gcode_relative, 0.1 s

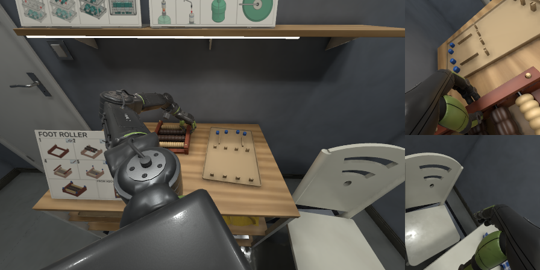R 454 -187 381, 0 0 -100, 100 0 0, 96, tips 15 -12 123, 21 106 124, 4 106 125, -13 107 122, -28 104 102. L 275 664 68, 0 0 -100, -89 46 0, 17, tips 15 -29 124, 24 -61 126, 7 -62 125, -10 -43 56, -22 -42 51. Base. Head 62 42. Camera 60 76 600, 35 65 -67, 88 -47 0

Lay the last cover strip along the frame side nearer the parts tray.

T2 G91 G1 X-0.1 Y0.1 Z-1.8 A0.0 B0.0 C0.0 S2.1
